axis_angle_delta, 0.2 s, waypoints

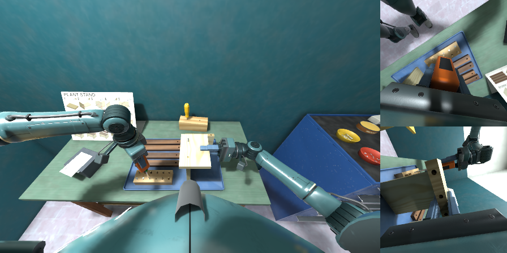R 415 -54 198, 1 100 -1, 0 1 100, 18. L 358 191 214, 0 1 -100, 70 71 1, 42. Base. Head 0 45. Camera 110 0 644, 71 0 -71, 0 -100 0

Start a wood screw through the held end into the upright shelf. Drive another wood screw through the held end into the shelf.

right position: 0.0 0.0 -0.5; rotation: -1.00 0.01 -0.01 1.5; gripper: 0.0
left position: 0.0 0.0 -0.3; rotation: -0.66 0.58 -0.48 0.2; gripper: 3.2
base: 0.0 0.0 0.0
